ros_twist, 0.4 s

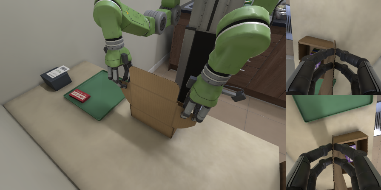R 555 -146 192, 6 13 -99, -97 22 -3, 0, tips 18 -7 145, 18 6 144, -18 6 144, -18 -7 144. L 555 132 193, 6 -13 -99, 97 23 3, 0, tips 18 9 145, 18 -3 144, -18 -6 143, -18 7 144. Base. Camera 847 158 542, -57 -41 -71, -57 82 -2

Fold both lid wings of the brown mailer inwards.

right_twist: {linear: {x: -0.027, y: 0.012, z: -0.001}, angular: {x: 0.00, y: 0.01, z: -0.71}}
right_gripper: {position: 0.000}
right_thumb: {thumb_x: 0.000, thumb_y: 0.000, thumb_z: 0.000}
right_index: {index_x: 0.000, index_y: 0.000, index_z: 0.000}
right_middle: {middle_x: 0.000, middle_y: 0.000, middle_z: 0.000}
right_ring: {ring_x: 0.000, ring_y: 0.000, ring_z: 0.000}
left_twist: {linear: {x: -0.028, y: -0.013, z: -0.002}, angular: {x: -0.03, y: 0.01, z: 0.72}}
left_gripper: {position: 0.000}
left_thumb: {thumb_x: 0.000, thumb_y: 0.000, thumb_z: 0.000}
left_index: {index_x: 0.000, index_y: 0.000, index_z: 0.000}
left_middle: {middle_x: 0.000, middle_y: 0.000, middle_z: 0.000}
left_ring: {ring_x: 0.000, ring_y: 0.000, ring_z: 0.000}
cmd_vel: {linear: {x: 0.000, y: 0.000}, angular: {z: 0.000}}
